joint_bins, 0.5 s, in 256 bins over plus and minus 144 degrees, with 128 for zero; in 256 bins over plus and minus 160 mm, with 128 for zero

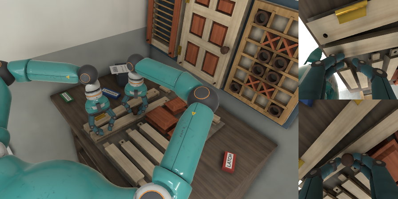R joints 135 47 -92 84 112 -86 136, 543 -52 65, 0 -1 -100, 28 -96 1, 25, tips 0 -25 146, 12 19 147, -12 16 147. L joints 123 62 -76 114 -62 76 25, 406 35 58, -17 -28 -95, 61 -78 12, 18, tips 0 18 146, 12 -17 146, -12 -17 147. Torso joints 370. Base. Camera -155 -243 742, 75 14 -65, 24 -97 6

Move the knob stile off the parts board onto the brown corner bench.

128 128 128 128 128 128 129 11 128 149 120 128 111 121 128 115 121 128 128 128 128 128 128 128 42 128 128 128 128 128 128 128 128 128 128 128 128 128
